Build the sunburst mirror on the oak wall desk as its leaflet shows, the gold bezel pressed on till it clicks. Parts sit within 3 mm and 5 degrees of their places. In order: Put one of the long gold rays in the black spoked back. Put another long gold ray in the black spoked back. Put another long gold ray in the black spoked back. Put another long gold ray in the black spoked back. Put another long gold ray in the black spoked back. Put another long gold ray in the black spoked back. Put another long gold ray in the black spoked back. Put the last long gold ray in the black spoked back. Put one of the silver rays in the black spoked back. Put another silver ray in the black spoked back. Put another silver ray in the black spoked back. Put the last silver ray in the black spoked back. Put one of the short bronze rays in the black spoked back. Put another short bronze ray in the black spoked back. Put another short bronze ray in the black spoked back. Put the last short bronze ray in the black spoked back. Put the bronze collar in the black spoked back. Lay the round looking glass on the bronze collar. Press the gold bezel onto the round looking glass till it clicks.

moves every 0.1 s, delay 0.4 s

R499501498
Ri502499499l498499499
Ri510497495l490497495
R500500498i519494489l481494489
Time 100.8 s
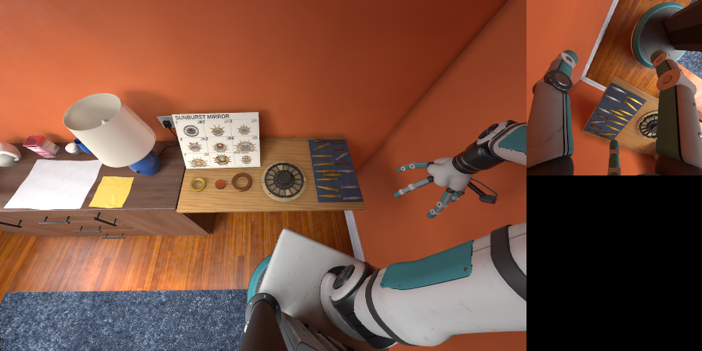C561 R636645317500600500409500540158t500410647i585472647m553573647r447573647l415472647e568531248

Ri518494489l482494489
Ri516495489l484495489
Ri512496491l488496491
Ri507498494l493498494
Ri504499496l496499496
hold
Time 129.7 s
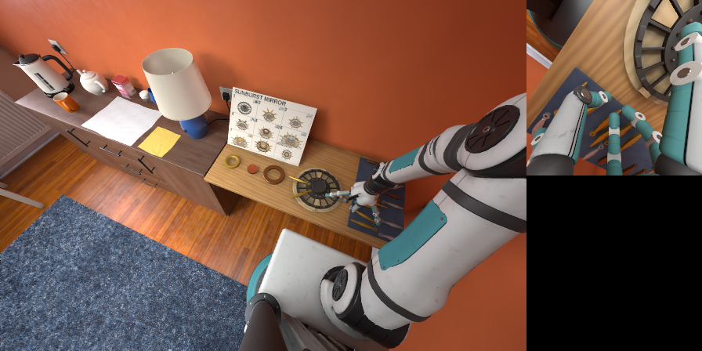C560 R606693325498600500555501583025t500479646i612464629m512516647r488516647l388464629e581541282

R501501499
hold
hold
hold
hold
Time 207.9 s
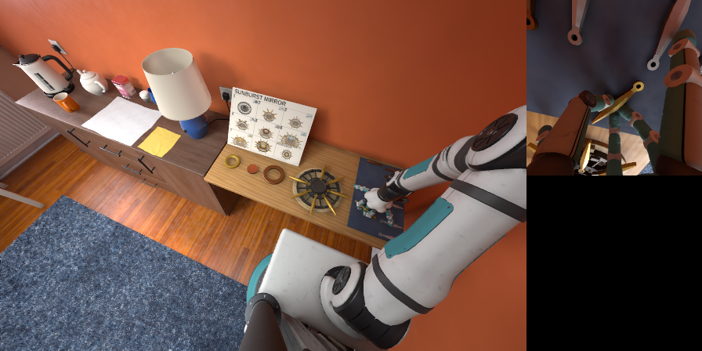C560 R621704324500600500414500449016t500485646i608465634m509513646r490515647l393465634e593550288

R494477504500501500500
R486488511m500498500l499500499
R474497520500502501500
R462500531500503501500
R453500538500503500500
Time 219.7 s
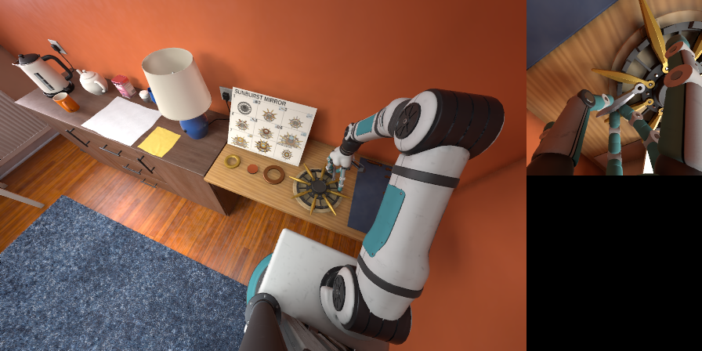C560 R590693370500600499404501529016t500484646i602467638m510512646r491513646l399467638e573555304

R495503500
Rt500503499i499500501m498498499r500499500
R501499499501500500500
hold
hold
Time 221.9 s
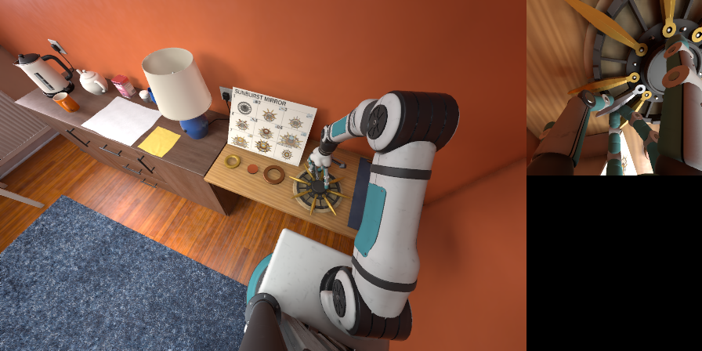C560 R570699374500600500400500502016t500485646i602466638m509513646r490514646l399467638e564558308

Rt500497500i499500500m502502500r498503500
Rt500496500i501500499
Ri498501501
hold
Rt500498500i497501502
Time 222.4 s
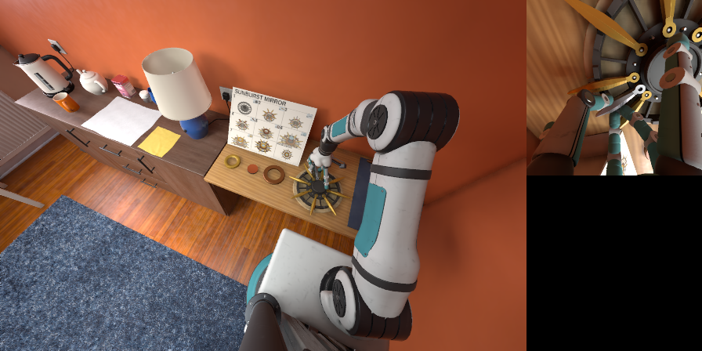C560 R570699374500600500400500502018t500484646i604466637m510514647r490515646l399467638e564558308

hold
Rt500500501i497501502
Rt500501500i497501503
Rt500502500i496501503
R500499499r500499500
R500495499i498500501
R501491499i497501502
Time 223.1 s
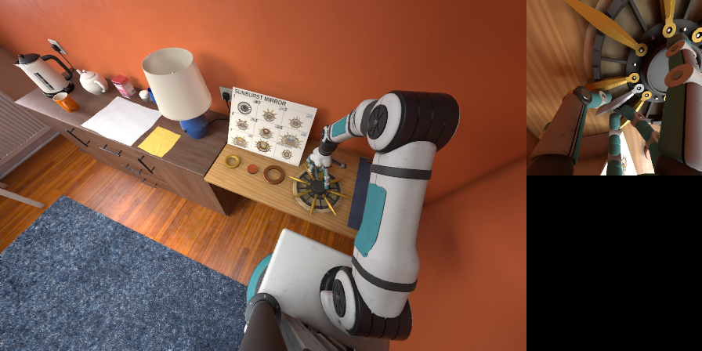C560 R570699374500600500400500502025t500479646i603466637m511516647r488517646l399467638e564558308

R502487498501501500500t500499500i501500499l499500499
R503485497500502500500i507498495l494498495
R507490491500505500500i510497493m501501500l491497493
R513496484500510500500i509497493
R522498474500517500500i505499495l494498496
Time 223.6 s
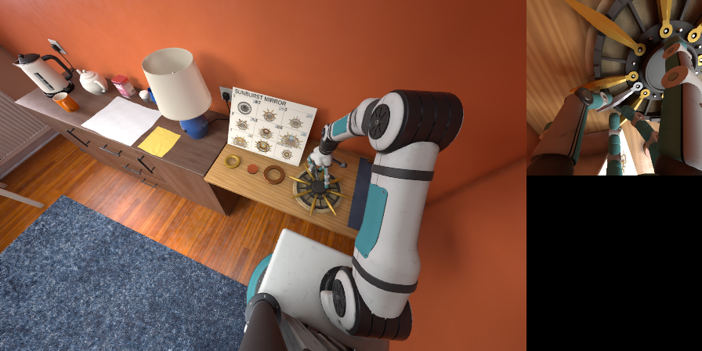C560 R570697374500600500400500502023t500481646i601467639m511516647r488516646l399467638e564557307

R530499465500523500500l496499497
R537499456500528501500i503500498
R542499451500531500500
R544499449500533500500
R544499449499533500500
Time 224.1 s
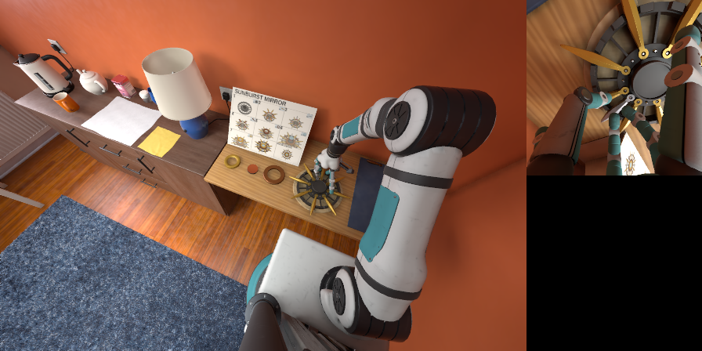C560 R578693366500600501403500523025t500480646i610464631m512517647r488516646l389463630e567552302

R544499448499533500500
R544500448499534500500
R544499448499534499500
R544499448499534499500
R544499449499533500500
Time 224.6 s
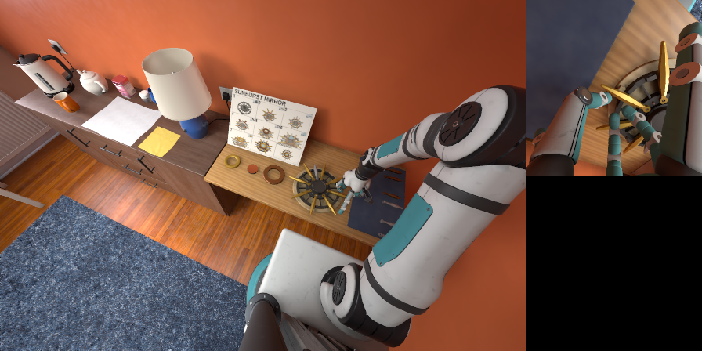C560 R598693342499600501429499571025t500480646i613464629m512517647r488516646l388463630e578545290

R544500450499533500500
R541500454499531499500
R535501459499526499500
R527506468499520499500
R519511478499514499500
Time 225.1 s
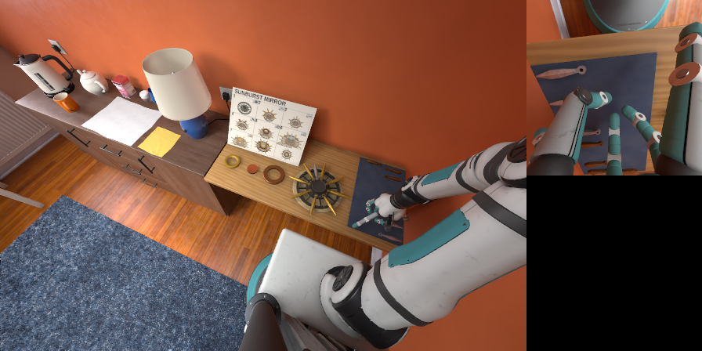C560 R625693311499600501493499600025t500480646i613464629m512517647r488516646l388463630e589541277

R511511488499508499500
R505508494499504499500
R502504497
R500501499500500500500
hold
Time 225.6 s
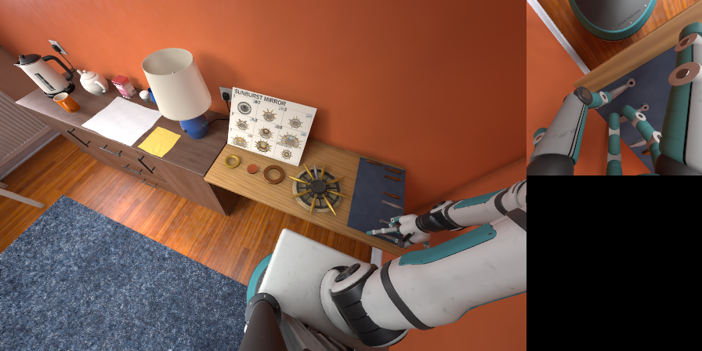C560 R640697293499600500533500594025t500480646i613464629m512517647r488516646l388463630e599543269

hold
R500502499
R500506499
R500509499
R500510499501499499500
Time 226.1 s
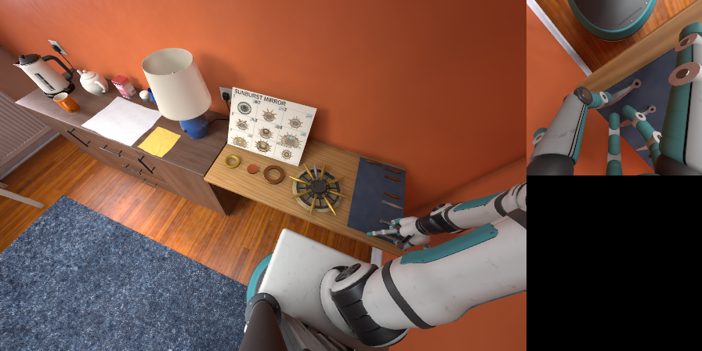C560 R641698292500600500535500594025t500480646i613464629m512517647r488516646l388463630e602545269

R500508500
R499505499500500500500
R500502499
hold
hold
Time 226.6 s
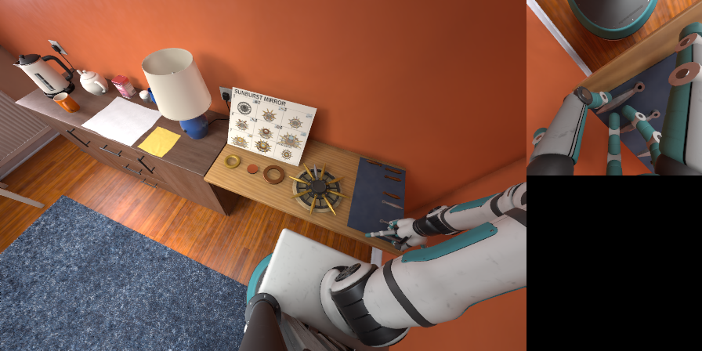C560 R641703292500600500534500594025t500480646i613464629m512517647r488516646l388463630e604547270

Rt500502500m498497500r501498500
Rt500504500m497496500r502497500
hold
Rt500504500m496495499r503497500
Rt500501500m498498499r501499500
Rt500502499i496501504m498498499r501498499l502501502
Rt500503498i494501505m498497498r502497498l504501503
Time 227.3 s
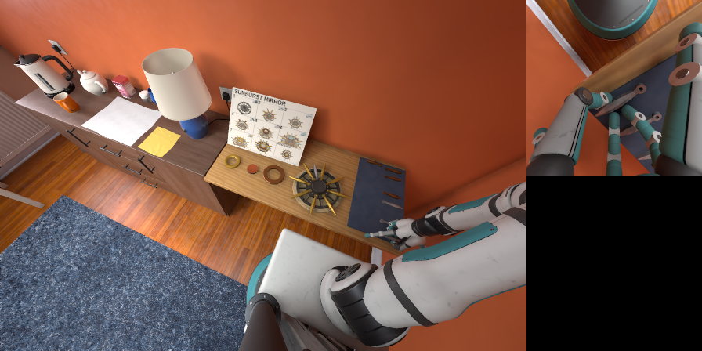C560 R641704292500600500535500594022t500482646i613464629m512516647r489515646l388463630e605548271

Rl504502504
Rt500503499r501498499l503501503
Ri496501503l505502504
Ri496502503l502501502
R499495500i496502503m499498499l502500501
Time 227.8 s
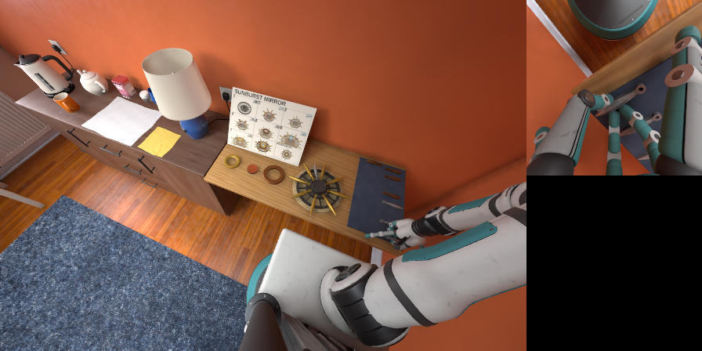C560 R641704292500600500535500594016t500484646i610464632m509513647r491513646l389464631e605548271

R499488500i497501502l501500501
R500480500
R499474499
R495477504500499500500l499500499
R489488512500498500500
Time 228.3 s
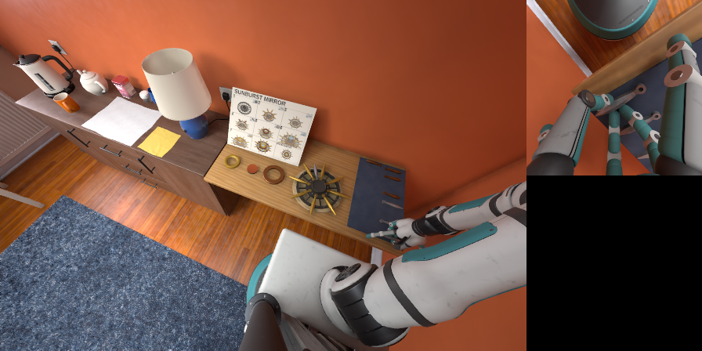C560 R641703292500600500535500594016t500484646i604466637m509513646r491513646l394466635e605548271

R480497525500496500500
R470500538500493500500
R462499546500492500500
R459499550500492501500
R458499552501491501500
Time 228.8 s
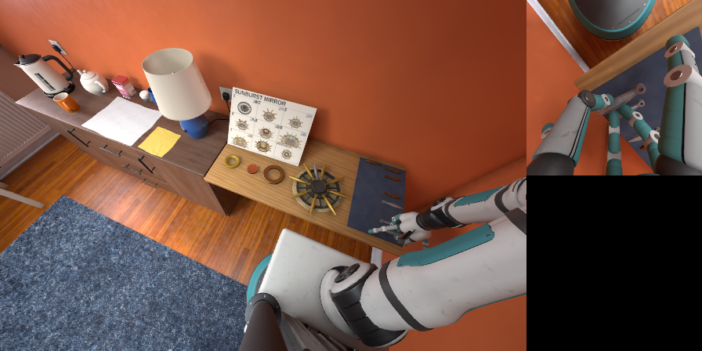C560 R639693295500600500533500594016t500484646i602467638m509513646r491513646l396466637e597542268

R458500552501491500500
R458500551501491500500
R458499551501491501500
R461501547501492501500
R467504540501493501500
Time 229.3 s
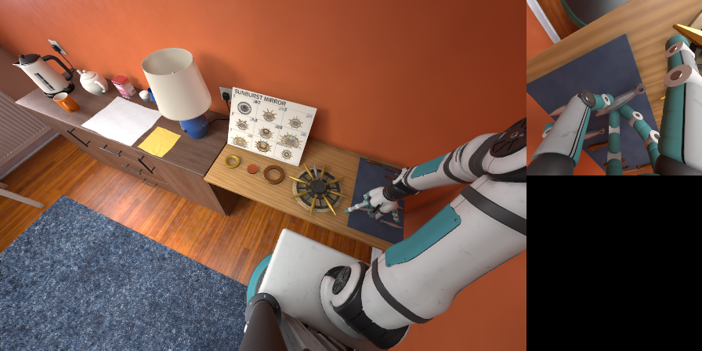C560 R617693323501600500517500599016t500484646i602467638m509513646r491513646l397467637e587542280

R477505529501495501500
R488504515500497501500
R496503505
R499501501
hold
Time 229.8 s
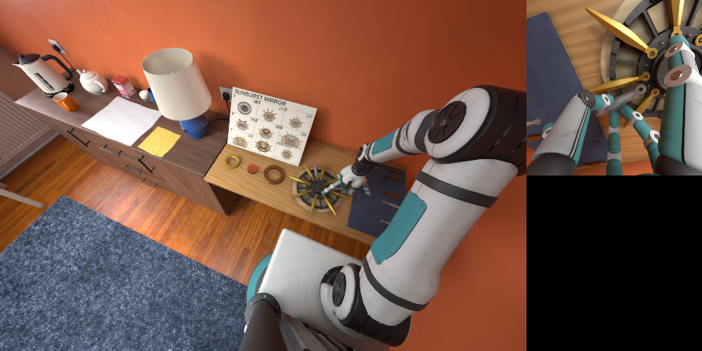C560 R596694348501600500502500600016t500484646i602467638m509513646r491513646l397467638e577547293

hold
R501499499501500500500
hold
hold
hold
Rt500504498m500498500r500497499
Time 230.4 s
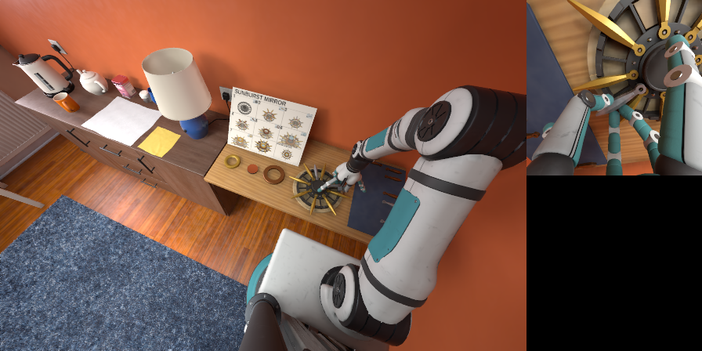C560 R594696351500600500501500600016t500484646i602467638m509513646r491513646l397467638e576549296

R501499498
hold
hold
hold
R500501499500499500500
R500503500500498500500
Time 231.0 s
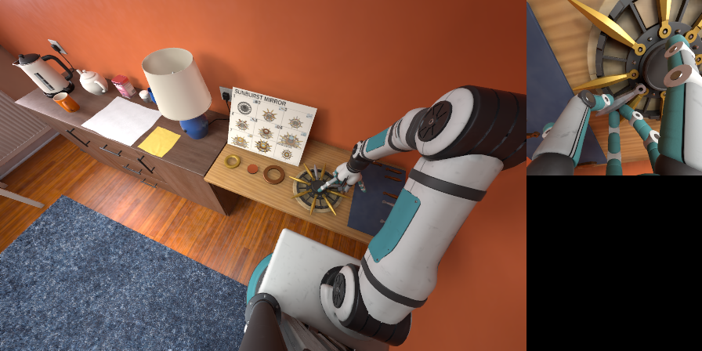C560 R594695351500600500501500600016t500485646i602467638m510513647r490513646l397467638e576549296

R500505500
R500505499500499499500
R500504499
R501503499
Rt500503498r501498499
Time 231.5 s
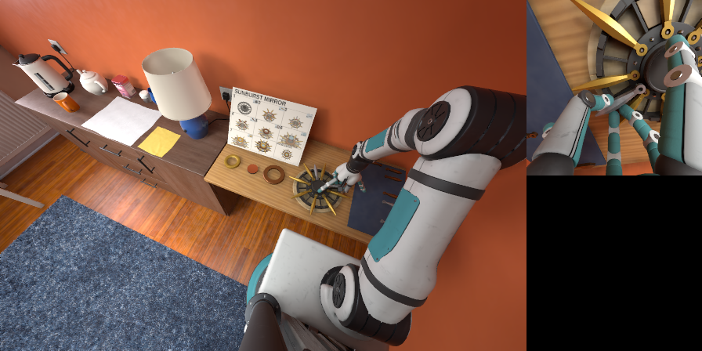C560 R594697351500600500499500600016t500485646i602467638m509513647r490513646l397467638e576549297

hold
hold
Rt500502499m500499499r501499499l498499499
Rt500500501i500500501m499500500r499500500l499500500
Rt500499500i500500501m500501500
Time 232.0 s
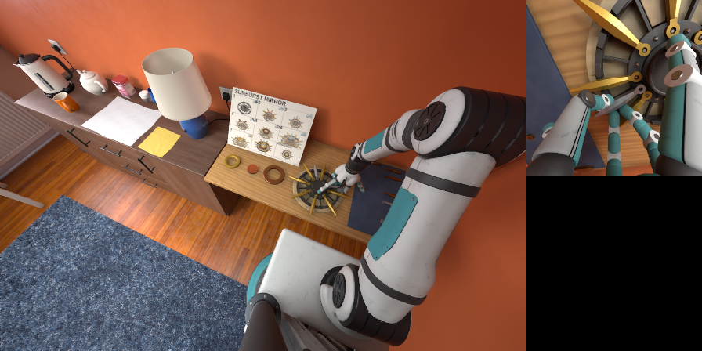C560 R594699351501600500498500600016t500485646i603466637m510513647r490513646l397467638e576551298

Ri499500500m501501500r499501500
Rt500499499i499500500r499501500
Rt500499500m502501500
Rt500497500i501500499m502502500r499502500
hold
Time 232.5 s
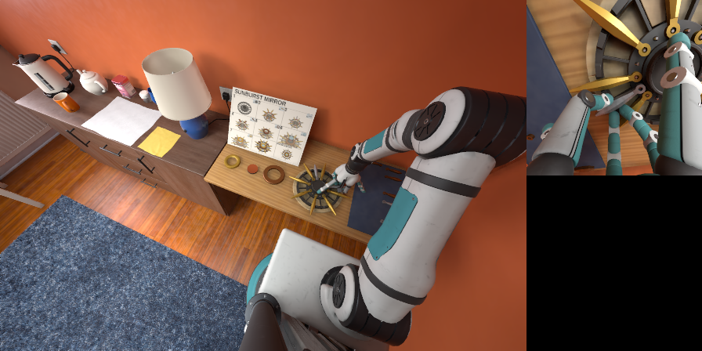C560 R594699351501600500498500600017t500484647i604466637m509514647r490513646l396466637e576551298

Rm501502500r499501500
Ri502500498
Ri502500498
Ri502500497
Ri502500497
Ri502500496
hold
R500498498i502499495
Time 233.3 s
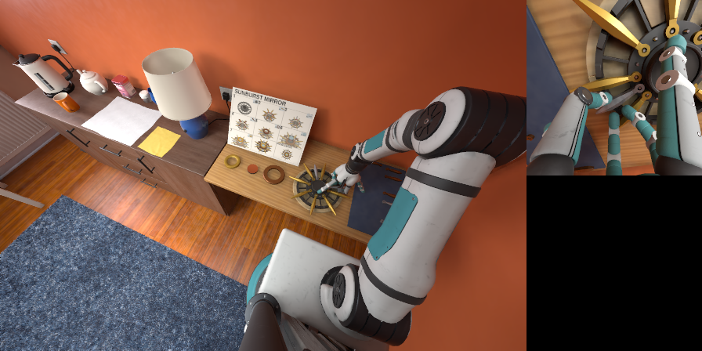C560 R594699351501600500498500600023t500481646i602466638m512516647r488515646l397467638e576551298

R500494498i501499496
R501489498i503499499l496498497
R504486498500501500500r500501501l494498495
R513487495500503500500t500499501i507498497l492497493
R527493489500505500500
R542497484500508501500i504499497l495498495
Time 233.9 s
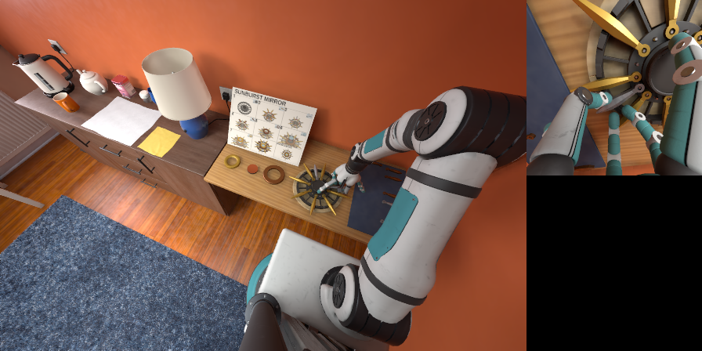C560 R594698351501600500498500600023t500481646i604466634m512516647r488515646l397467638e576550297

R554499480500511501500i502499498
R560500477500513500500
R562499477500513500500
R562499477500513500500
R562500477500513499500
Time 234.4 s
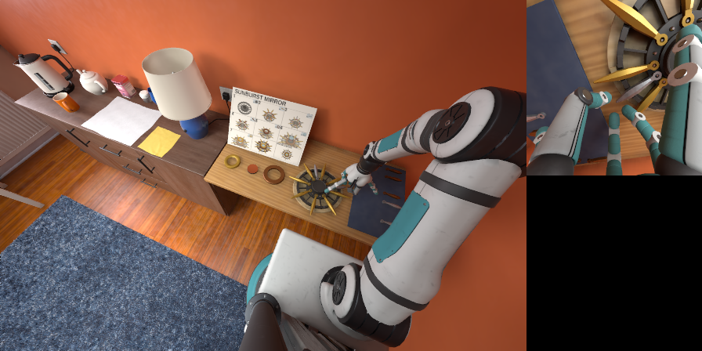C560 R603693348501600500504500600025t500480647i611464631m512516647r488516647l390464632e581548293

R558503478500512499500
R550509481500511500500
R537512486500508500500
R522510491500504499500
R509506496500502499500
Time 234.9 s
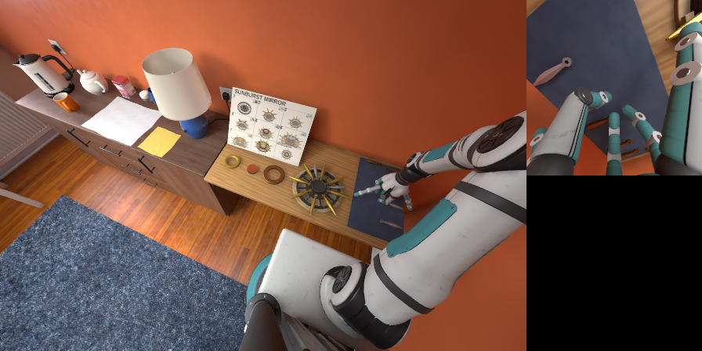C560 R639693335499600500531500595025t500480647i612463629m512516647r488516647l388463629e597551287

hold
hold
hold
hold
hold
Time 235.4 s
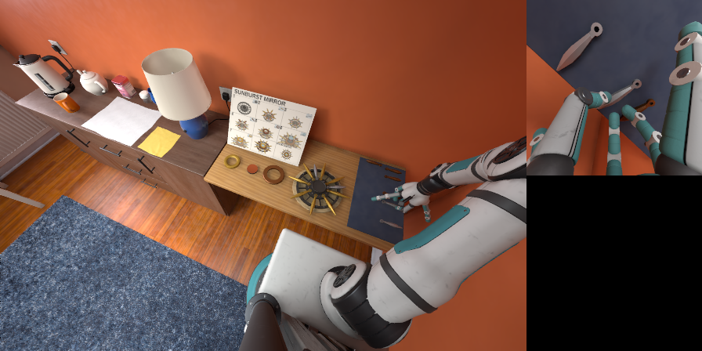C560 R656698329499600500542500591025t500480647i612463629m512516647r488516647l388463629e607558285

R499499500
hold
hold
hold
R500502499500500499500
R500506499
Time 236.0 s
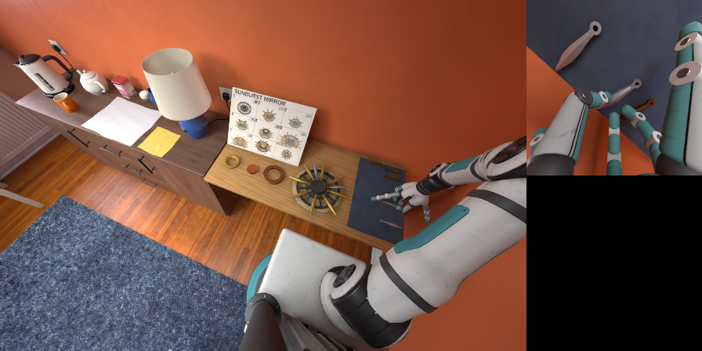C560 R656698329499600500543500590025t500480647i612463629m512516647r488516647l388463629e607558286

R499509500499499500500
R500510500
R500508499
R499505498
R499502499
hold
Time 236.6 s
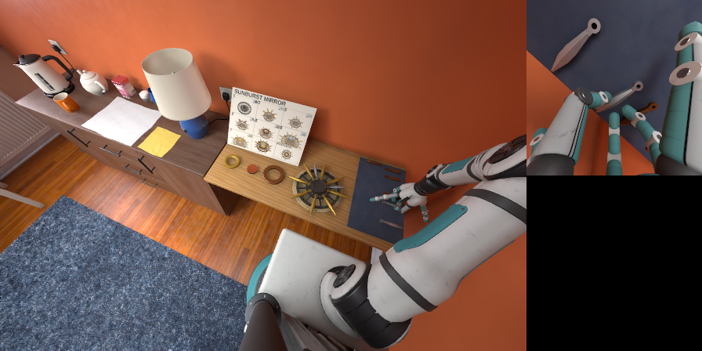C560 R657702329500600499542501591025t500480647i612463629m512516647r488516647l388463629e608559287

Rr500501500
hold
Rt500502500m499498500r502498500
Rt500506500m497496500r503496500
hold
Rt500502499m499499499r502498499
Rt500504498i497501503m498497498r503496498l503501503
R499501498500500500500i495502505l505502504
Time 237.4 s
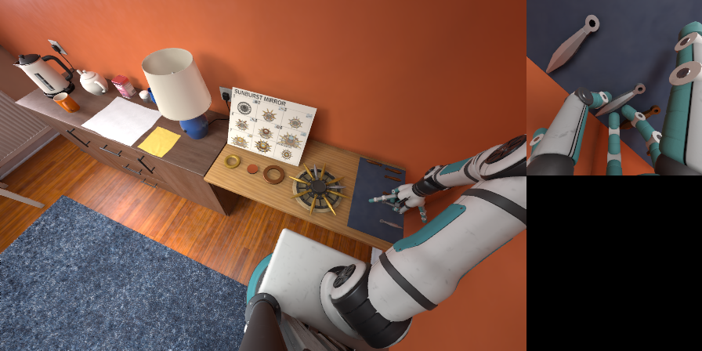C560 R657704329500600499542501591024t500480647i612463629m512516647r488516647l388463629e609561288

Ri494502505l506502505
Rl506502505
R499500499
Ri496501503l504501503
Rl504501503
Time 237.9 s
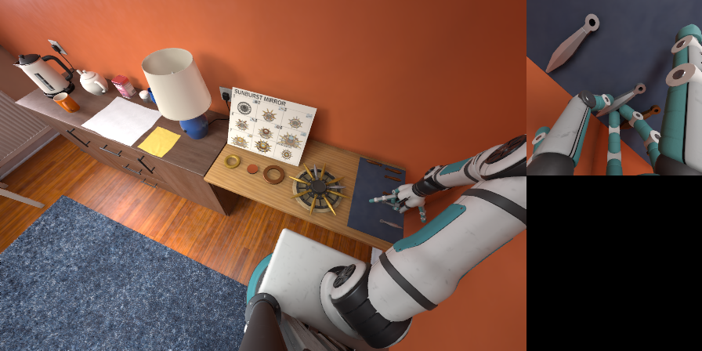C560 R657704329500600500542500591016t500485646i611464631m510513646r490514647l390464631e609561288

R499499499
R499492499
R499484499
R499476499
R498473499500501500500
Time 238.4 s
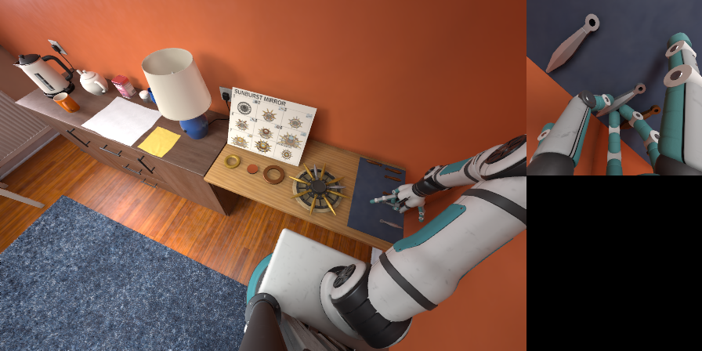C560 R657704329500600500542500591016t500485646i603466637m509513646r490514647l397466637e609561288

R491482499500504500500
R480493499500508500500
R464498499500514500500
R450499499500519500500
R439499498500522500500
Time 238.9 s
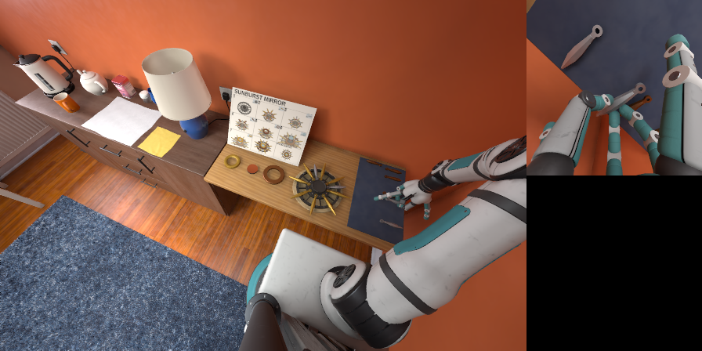C560 R656694329501600500543500590016t500485647i602466638m509513646r491513647l398467638e605555285

R434499498500524501500
R432499498500525501500
R432500497500526500500
R432500497500526500500
R433499498501526501500i499501501m499497499r501497499
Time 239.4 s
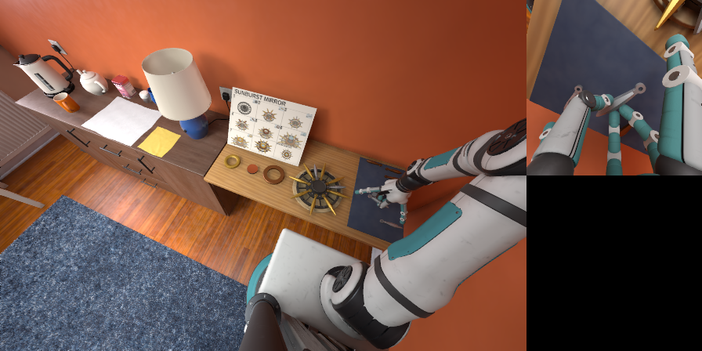C560 R630693328501600499570500571016t500485647i602466638m509513646r491513647l398467638e594548284

R434499498501525501500
R437500498500524501500
R448503498500520502500
R461505498501515502500
R476505499501510501500
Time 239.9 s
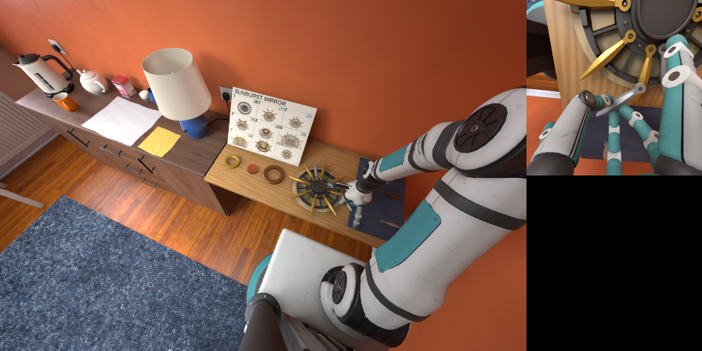C560 R597693328501600499594499534016t500485647i602466638m509513646r490513647l398467638e576541284

R489503499500505501500
R497501499
R500500500
hold
hold
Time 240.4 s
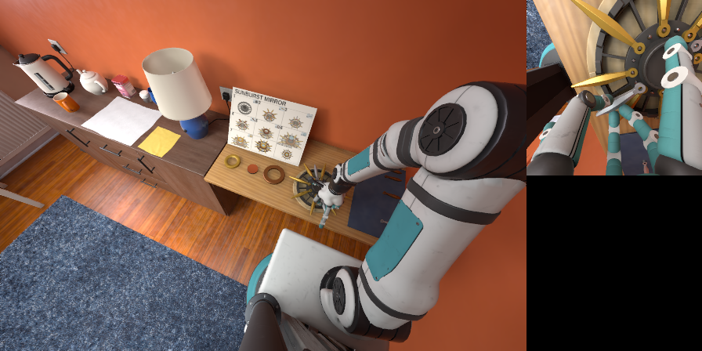C560 R571695327500600499600500500016t500485647i602467639m510512646r490513647l398467638e565540285

hold
hold
hold
R501499498
hold
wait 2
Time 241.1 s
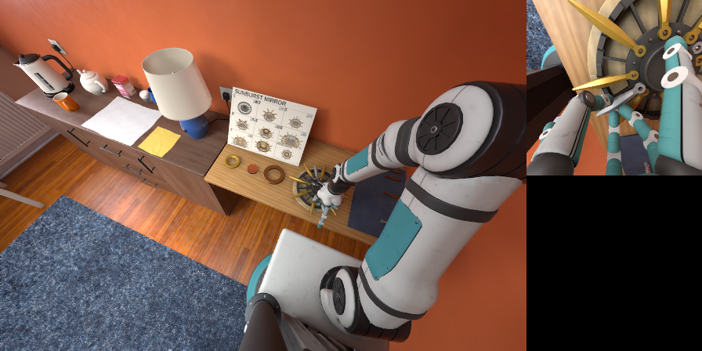C560 R570695327500600499600500500016t500485647i601467639m510512646r490513647l398467638e564540286

R501501499500501500500
R501504499
R501505499500501500500
R501505499
R501504499t500503499i500500499r500497499
R500502499
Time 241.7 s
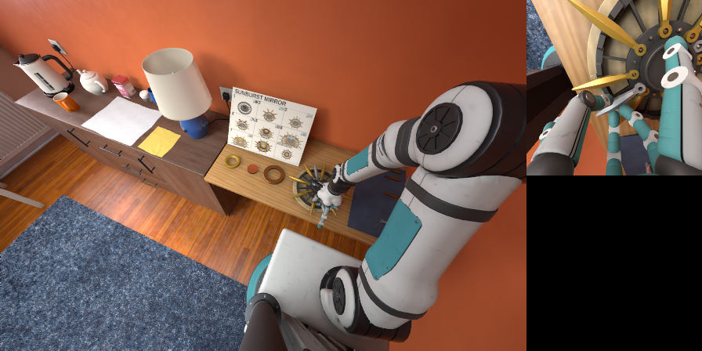C560 R571696327500600499600500499016t500485647i601467639m510512646r490513647l398467638e565540286

hold
R500500498
hold
hold
Rt500502498i499500501m499498499r501498499
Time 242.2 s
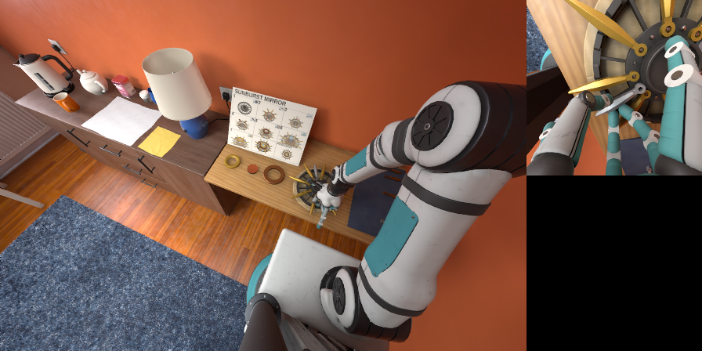C560 R571698327500600499600500498016t500484647i602467638m509512646r490513647l398467638e565542289

Rt500501500i500500501m500499500r500499500
Rt500499500i499500500m500501500r500501500
Ri500500499m501501500r499501500
Rt500499500i499500500r499501500
Rt500499500m501501500r499501500
Rt500497500m502503500r498503500
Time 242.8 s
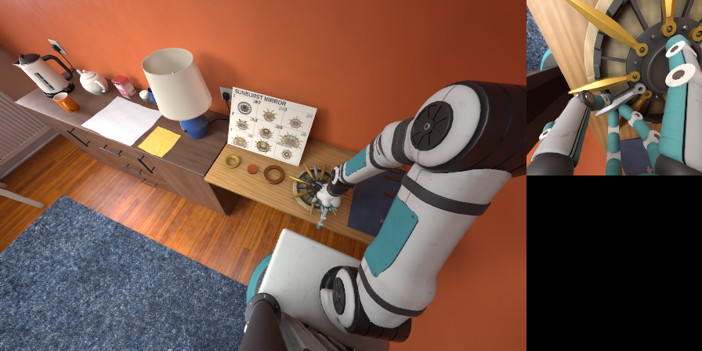C560 R571698327500600499600500498016t500484647i603467637m509512646r490512647l398467638e565542289

Rt500496500r498503500
Rm501502500
hold
hold
hold
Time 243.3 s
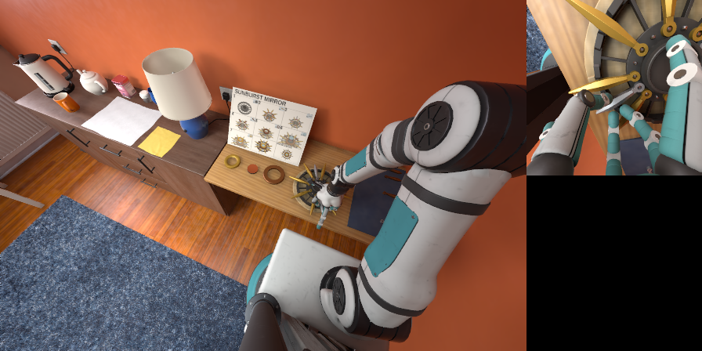C560 R571698327500600499600500498020t500482647i602467637m511514646r489514647l398467638e565542289

R501495499
R501491499
R502488498500502500500i503499498l496499497
R506487497500505500500i506498496l493498494
R519491494500513500500i509497494r501500499l491497493
R532496490500523500500i507498494l493498494
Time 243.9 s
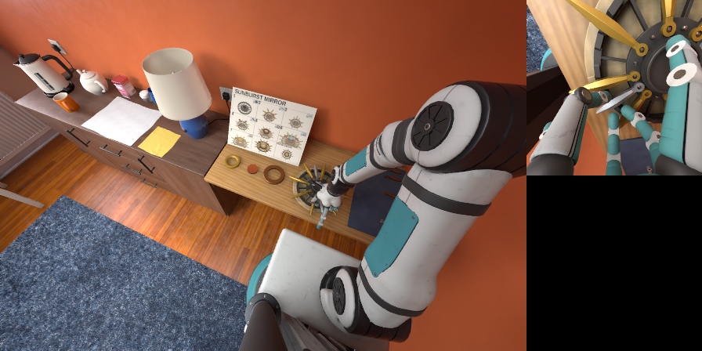C560 R571698327500600499600500498025t500479647i602467637m512516646r487516647l398467638e565541288

R547499487500533499500t500501499i505498496m501501500l495499496
R558499483500541499500
R564499481500546499500
R566499481500547499500
R566500480500547499500
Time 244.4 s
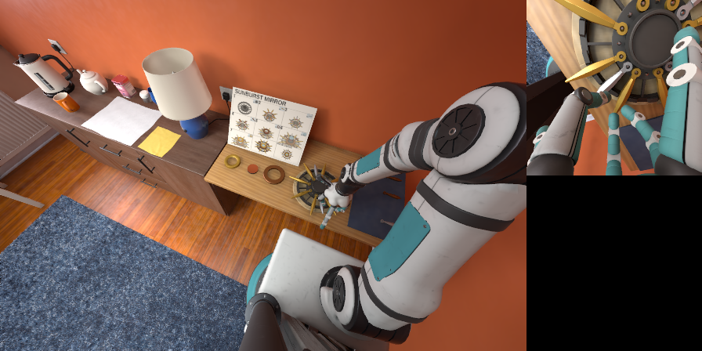C560 R577693325499600499599500483025t500479647i609465632m512516646r487516647l391464632e569539283

R566500480500547499500
R565500481499547499500
R563501481499546499500
R554506484499539498500
R542510487499531498500
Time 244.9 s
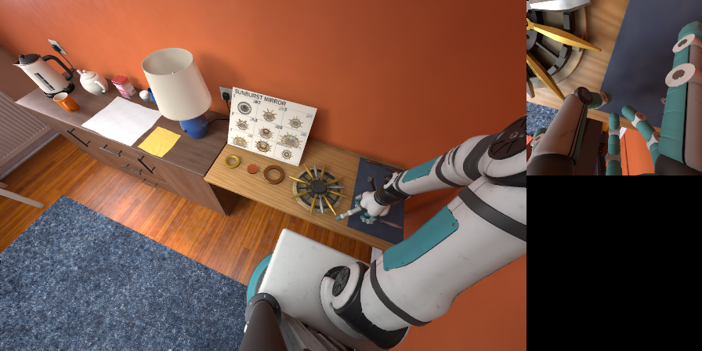C560 R609693316499600500555501416025t500480646i613463629m512517646r488516646l388464630e585540278

R526511492500519499500
R513509496500509499500
hold
R500501500500501499500
hold
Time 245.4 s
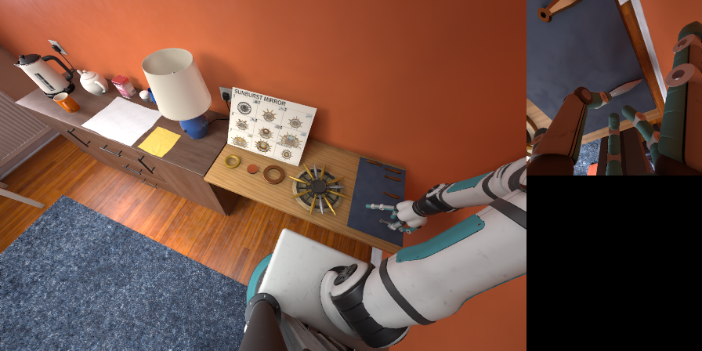C560 R642695307499600500476500403025t500480646i613463629m512517646r488516646l388464630e601547275

hold
hold
hold
R499499499
hold
